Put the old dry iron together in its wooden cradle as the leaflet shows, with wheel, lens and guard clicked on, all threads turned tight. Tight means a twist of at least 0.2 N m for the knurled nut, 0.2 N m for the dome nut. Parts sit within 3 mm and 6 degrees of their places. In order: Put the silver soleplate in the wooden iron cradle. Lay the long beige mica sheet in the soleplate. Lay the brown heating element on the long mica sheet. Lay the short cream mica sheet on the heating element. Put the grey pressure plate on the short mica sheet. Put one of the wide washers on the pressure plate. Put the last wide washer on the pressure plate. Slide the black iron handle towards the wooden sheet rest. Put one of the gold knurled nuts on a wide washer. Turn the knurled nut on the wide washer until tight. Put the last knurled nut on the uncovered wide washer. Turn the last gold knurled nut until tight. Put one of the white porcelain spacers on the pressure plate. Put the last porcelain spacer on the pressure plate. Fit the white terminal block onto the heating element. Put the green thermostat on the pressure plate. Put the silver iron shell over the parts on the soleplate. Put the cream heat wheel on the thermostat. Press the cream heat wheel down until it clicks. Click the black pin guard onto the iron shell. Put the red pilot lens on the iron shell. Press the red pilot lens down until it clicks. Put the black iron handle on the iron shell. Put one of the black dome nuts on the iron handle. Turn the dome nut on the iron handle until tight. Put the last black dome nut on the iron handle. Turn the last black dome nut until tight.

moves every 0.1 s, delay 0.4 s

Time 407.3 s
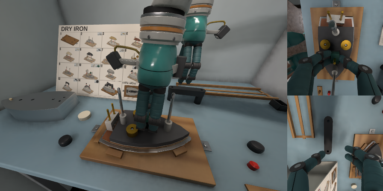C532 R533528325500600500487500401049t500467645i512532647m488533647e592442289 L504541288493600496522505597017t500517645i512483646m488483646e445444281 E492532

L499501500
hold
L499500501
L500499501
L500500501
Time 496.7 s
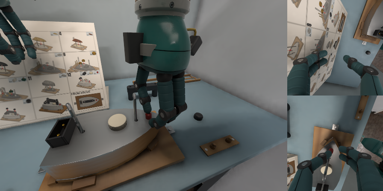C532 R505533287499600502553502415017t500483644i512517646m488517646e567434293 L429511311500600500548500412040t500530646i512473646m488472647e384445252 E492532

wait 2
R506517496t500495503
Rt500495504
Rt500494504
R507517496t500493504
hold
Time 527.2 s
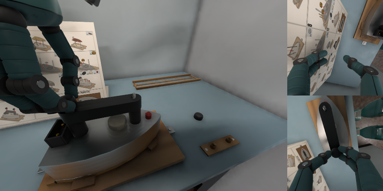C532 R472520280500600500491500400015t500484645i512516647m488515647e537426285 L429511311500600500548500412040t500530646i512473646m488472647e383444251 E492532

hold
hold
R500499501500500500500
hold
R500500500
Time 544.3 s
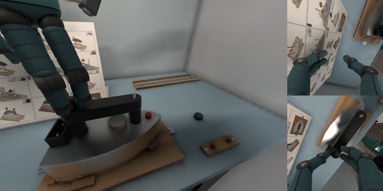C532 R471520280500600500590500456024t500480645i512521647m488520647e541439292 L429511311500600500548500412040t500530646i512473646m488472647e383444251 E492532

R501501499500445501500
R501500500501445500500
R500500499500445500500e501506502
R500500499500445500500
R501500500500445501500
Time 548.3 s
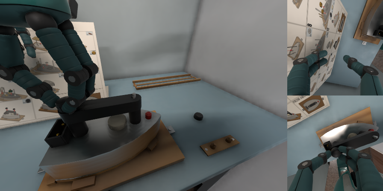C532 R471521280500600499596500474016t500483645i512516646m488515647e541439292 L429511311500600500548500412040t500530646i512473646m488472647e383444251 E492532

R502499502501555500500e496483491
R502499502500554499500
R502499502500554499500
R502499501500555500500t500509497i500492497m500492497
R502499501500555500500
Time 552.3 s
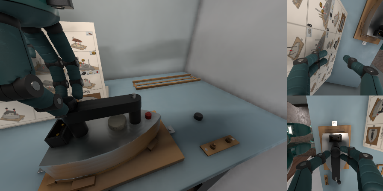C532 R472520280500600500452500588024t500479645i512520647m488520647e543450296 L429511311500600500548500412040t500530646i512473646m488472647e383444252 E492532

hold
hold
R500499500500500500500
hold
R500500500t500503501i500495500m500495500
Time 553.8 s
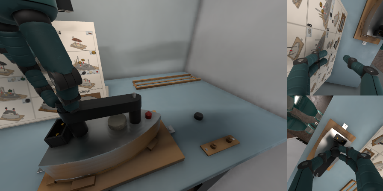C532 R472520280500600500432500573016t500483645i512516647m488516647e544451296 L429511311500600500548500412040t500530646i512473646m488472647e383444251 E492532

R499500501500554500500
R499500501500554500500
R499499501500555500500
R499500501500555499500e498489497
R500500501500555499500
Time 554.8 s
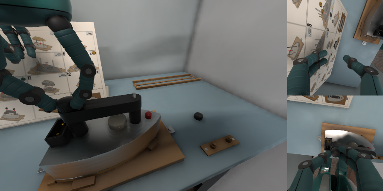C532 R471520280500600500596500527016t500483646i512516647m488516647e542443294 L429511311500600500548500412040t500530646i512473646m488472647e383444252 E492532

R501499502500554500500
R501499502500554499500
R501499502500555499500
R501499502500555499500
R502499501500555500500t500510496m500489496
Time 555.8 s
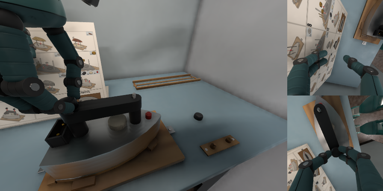C532 R472521280500600500478500402016t500484645i512516647m488516647e538429287 L429511311500600500548500412040t500530646i512473646m488472647e383444251 E492532

hold
R500500501500500500500
hold
hold
Rt500507497i500493497m500492497
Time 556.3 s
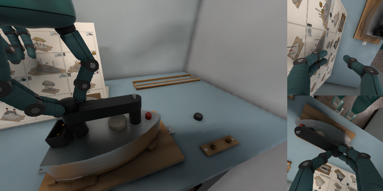C532 R472521280500600500435500424015t500484645i512517647m488516647e536425284 L429511311500600500548500412040t500530646i512473646m488472647e383445251 E492532

Rt500502499i500497499m500497499
Rt500499500i500501500m500501500
Rt500498500i500502500m500502500
Rt500497500i500503500m500503500
Rt500496500i500504500m500504500
Rt500495500i500505499m500505499
Rt500496500
Ri500502499m500502499
Ri500499500
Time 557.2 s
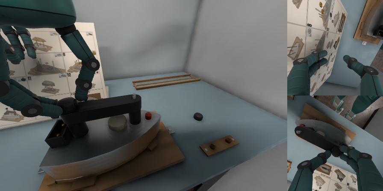C532 R472521280500600500435500424023t500480645i512521647m488520647e536426284 L429511311500600500548500412040t500530646i512473646m488472647e383445251 E492532

Ri500499500
hold
R500499500
R500496500
R500492500
R500491500
R500492500
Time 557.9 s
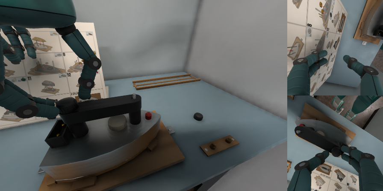C532 R472521280500600500435500424030t500476645i512523646m488523646e536426284 L429511311500600500548500412040t500530646i512473646m488472647e383445251 E492532

R500495500
hold
hold
hold
Rt500497501i500502501m500502501
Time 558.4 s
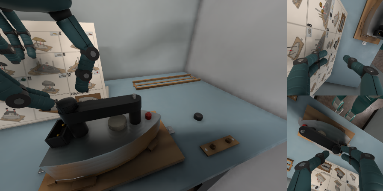C532 R472517280500600500435500424030t500476645i512523646m488523646e538424284 L429511311500600500548500412040t500530646i512473646m488472647e383445251 E492532

Rt500485504i500515504m500514504
Rt500469505i500532504m500531504
Rt500456500i500539500m500543500
Ri500537496m500534497
Rt500478496m500523496
Rt500489496m500511497
Rt500494498
Rt500498499
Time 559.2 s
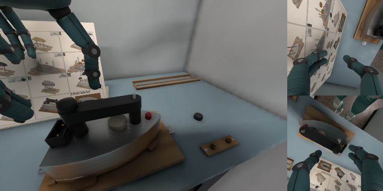C532 R472517280500600500435500424099t500441650i512556650m488558650e538424284 L429511311500600500548500412040t500530646i512473646m488472647e383445251 E492532

R500500500500495500500t500508500i500492500m500492500
R500500500500485500500t500512500i500488500m500488500
R500500500500478500500t500511500i500489500m500489500
R500500501500477500500t500509499i500489499m500490499
R499500500500477500500t500507500i500489500m500489500
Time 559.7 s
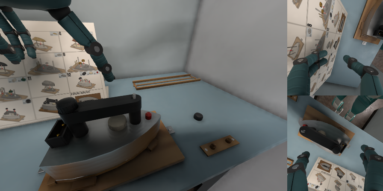C532 R472517280500600500436500423126t500425646i512573647m488573647e538424284 L429511311500600500548500412040t500530646i512473646m488472647e383445251 E492532

R499500500500477500500t500506500i500489500m500489500
R500500500500477500500t500506500i500488500m500488500
R500500500500477500500t500507500i500488496m500489497
R500500500500477500500t500508499i500488491m500489492
R499500500500477500500t500508500i500487485m500488487
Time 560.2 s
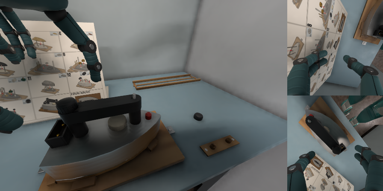C532 R472517280500600500471500404096t500441646i512554647m488555647e539428287 L429511311500600500548500412040t500530646i512473646m488472647e383445251 E492532

R500501500500477500500t500509497i500489488m500488487
R500501499500477501500t500509494i500490492m500489491
R500500499500477501500t500509490i500490497m500490495
R500500500500477500500t500511487i500489499m500491499
R500500500500477500500t500511490i500495500m500495500
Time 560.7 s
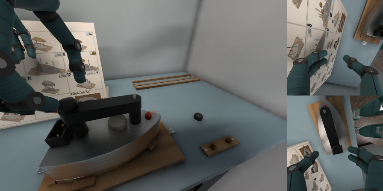C532 R472517281500600500515500401066t500452645i512534635m488536637e540431289 L429511311500600500548500412040t500530646i512473646m488472647e383445251 E492532

R499500500500477500500t500509494i500495500m500495500
R500500500500477500500t500507498i500497500m500495500
R500500499500477500500t500505499
R500500500500477500500t500506500
R500500500500477500500t500504499m500499499e500502501
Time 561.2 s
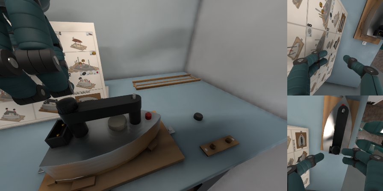C532 R472517280500600500556500417036t500469631i512521631m488523631e542435291 L429511311500600500548500412040t500530646i512473646m488472647e383445251 E492532

R499500500500477500500t500509497i500495498m500495498
R499500499500477500500t500501500i500499500m500499500
R500500499500477501500t500506498i500495498m500495498
R501500500500477500500t500500502i500502501m500502501
R500500500501477500500
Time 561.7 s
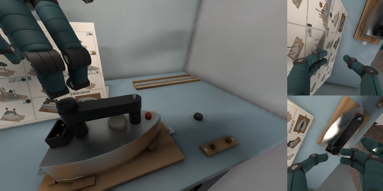C532 R472517280500600500586500449024t500477629i512519631m488518630e542437292 L429511311500600500548500412040t500530646i512473646m488472647e383445251 E492532

R499500500500477500500
R500500500500477500500
R500500500500477500500
R500500499500477501500m500501500
R500500499500477501500
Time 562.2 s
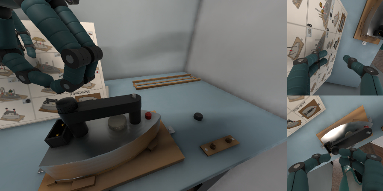C532 R471517280500600500600500491019t500481629i512517630m488517630e542440293 L429511311500600500548500412040t500530646i512473646m488472647e383444251 E492532

R501500500500477500500
R500500500500477500500
R500500500500483500500
R500500500500492500500
hold
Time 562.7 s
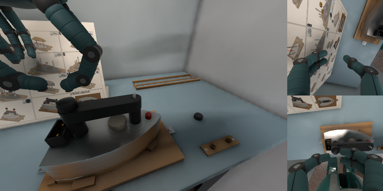C532 R472517280500600500594500534020t500481630i512518631m488518631e543443294 L429511311500600500548500412040t500530646i512473646m488472647e383444251 E492532

hold
R500505500
R500510500
R500514499e497504501
R500515500
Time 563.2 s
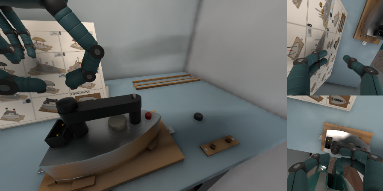C532 R472517280500600500585500553021t500480630i512518631m488519631e543444294 L429511311500600500548500412040t500530646i512473646m488472647e383444251 E492532

R500512500
R500508500
hold
hold
hold
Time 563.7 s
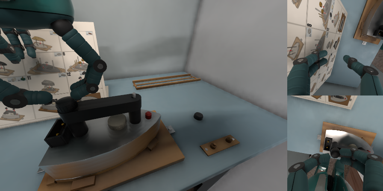C532 R472522280500600500585500552021t500480630i512518631m488519631e542446295 L429511311500600500548500412040t500530646i512473646m488472647e383444251 E492532

R500501500i500495500m500495500
R500501499
Ri500495500m500495500
Rt500504498i500498499m500498499
Rt500513493i500492495m500492495
R500500499500502500500t500520488i500486491m500486491
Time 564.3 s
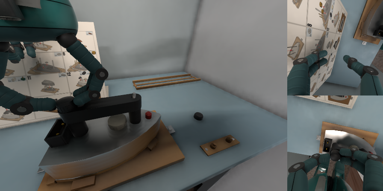C532 R471524280500600500585500552019t500480630i512516631m488517631e542447295 L429511311500600500548500412040t500530646i512473646m488472647e383444251 E492532

R500500500500510500500t500520487i500483489m500484490
R500500500500520500500t500520488i500482489m500482490
R500500500500524499500
R500500500500525499500
R500501500500525500500i500481488m500482489
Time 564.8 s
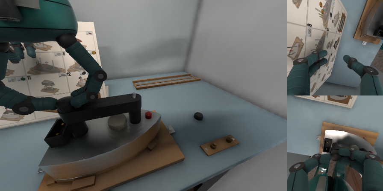C532 R471524280500600500588500547015t500483629i512515631m488516630e542447295 L429511311500600500548500412040t500530646i512473646m488472647e383444251 E492532

R500501500500524500500
R500500500500524500500
R500500500500525500500
R500500500500525500500
R500500500500525500500e498492497
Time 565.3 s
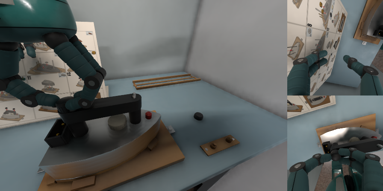C532 R471524280500600500600500502015t500483629i512515631m488516631e541445294 L429511311500600500548500412040t500530646i512473646m488472647e383444251 E492532

R500500500500525500500
R500500500500524500500
R500500500500524500500
R500500500500525499500
R500500500500525499500
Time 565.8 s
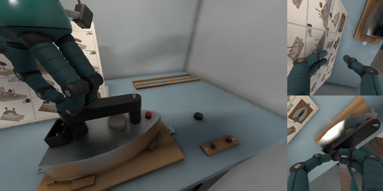C532 R471524280500600500590500456015t500483629i512515631m488516631e541442293 L429511311500600500548500412040t500530646i512473646m488472647e383444251 E492532

R500500501500525500500
R500500501500525500500
R500500500500523500500
R500500500500518500500
R500500500500512500500
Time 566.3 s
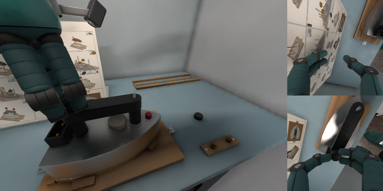C532 R471524280500600500561500420015t500483629i512515631m488516631e540440292 L429511311500600500548500412040t500530646i512473646m488472647e383444251 E492532

R500500500500509500500
R500500500500499500500
hold
Rt500519488i500481487m500481488
hold
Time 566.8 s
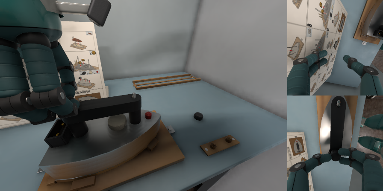C532 R472524280500600500535500406015t500483629i512515631m488516631e540438292 L429511311500600500548500412040t500530646i512473646m488472647e383444251 E492532

hold
R500500500500506500500
R500500500500513500500
R500500500500516500500
R500500500500515500500
R500500500500510500500
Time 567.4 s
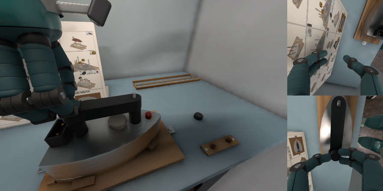C532 R472524280500600500535500406015t500483629i512515631m488516631e540438292 L429511311500600500548500412040t500530646i512473646m488472647e383444251 E492532

hold
hold
R499500500500507500500
R499500500500513500500
R499500500500510500500
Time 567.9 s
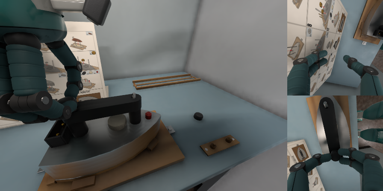C532 R472524280500600500516500401015t500483629i512515631m488516631e540437291 L429511311500600500548500412040t500530646i512473646m488472647e383444251 E492532

hold
R499500500499502500500
hold
hold
Rt500515492i500486491m500484491
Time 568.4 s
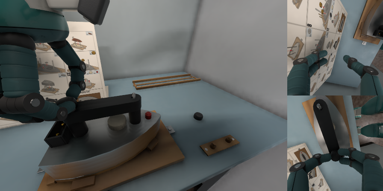C532 R472524280500600500504500400015t500483629i512514631m488516631e539436291 L429511311500600500548500412040t500530646i512473646m488472647e383444251 E492532

Rt500505497i500495497m500494497
Rt500499500i500501500m500501500
Rt500498500i500502500m500502500
Rt500496500i500504500m500504500
Rt500495500i500504500m500504500
Rt500492500i500510499m500507499
Rt500495500i500508499
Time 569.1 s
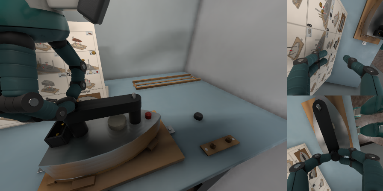C532 R472524280500600500503500400018t500482629i512516631m488517631e539436291 L429511311500600500548500412040t500530646i512473646m488472647e383444251 E492532

Ri500505499m500503499
Ri500501500m500501500
hold
hold
R500499500
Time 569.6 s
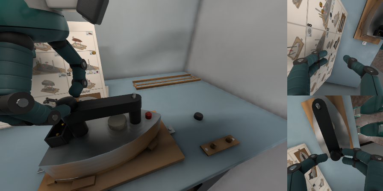C532 R472524280500600500503500400033t500474629i512525630m488524630e539436291 L429511311500600500548500412040t500530646i512473646m488472647e383444251 E492532

R500495500
R500489500
R500480500
R500475501
R500479501
R500487500
R500494500
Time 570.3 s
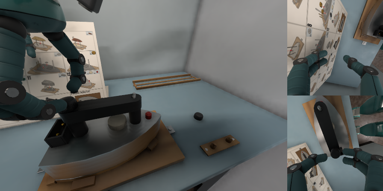C532 R472519280500600500503500400033t500474629i512525631m488524630e540434290 L429511311500600500548500412040t500530646i512473646m488472647e383444251 E492532

hold
hold
hold
Rt500499502i500502502m500502502
Rt500489512i500512511m500512511
